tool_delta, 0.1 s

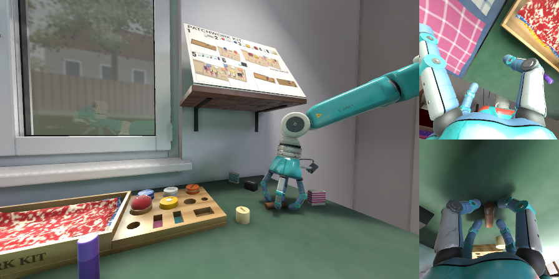R 197 187 385, -17 98 -2, -56 -12 -82, 44, tips 0 -29 123, 29 0 123, 0 28 123, -28 0 123. L -415 19 55, -1 100 0, -14 0 99, 67, tips 0 40 124, 96 0 109, 0 -40 123, -96 0 109. Base. Head -36 2. Camera 987, 0 4 100, 100 0 0

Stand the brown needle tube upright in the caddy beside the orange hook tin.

R501500502500500500501t500499500i501500500m500500500r500500500 L500500500500500500499t500500500i500500500m500500500r500500500 B500500500
